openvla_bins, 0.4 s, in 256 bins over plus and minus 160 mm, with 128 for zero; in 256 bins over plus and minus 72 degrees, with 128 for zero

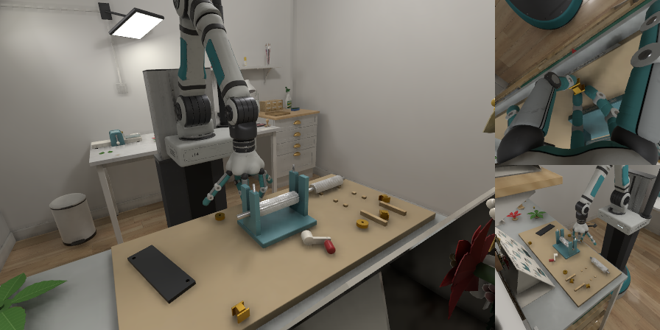R 0 99 714, 6 94 34, 55 25 -79, 21, tips 0 -16 147, 113 -36 129, 12 17 147, -11 16 147, -112 -37 129. Base. Camera 373, -6 -94 -34

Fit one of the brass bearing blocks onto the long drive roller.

127 125 126 128 128 128 5 128 144 119 123 130 132 122 121 121 135 117 123 133 130 132 128 128 128
